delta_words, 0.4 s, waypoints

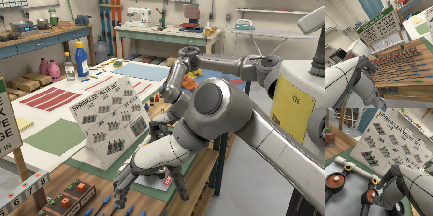R -13 641 934, -1 100 0, -85 -1 52, 9, tips 16 32 134, 17 69 135, 7 47 72, -11 44 67. L -15 388 382, 0 100 0, 100 0 4, 104, tips 9 10 133, 25 -112 135, 7 -113 135, -11 -113 131. Base. Camera 1567, 0 46 89, 100 -1 0

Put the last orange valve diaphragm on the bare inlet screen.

R right 38 up 34 away 66 cw 6 tipright 1 open 2t500499500i500502500m499500503r500499504 L right 1 tipaway 0
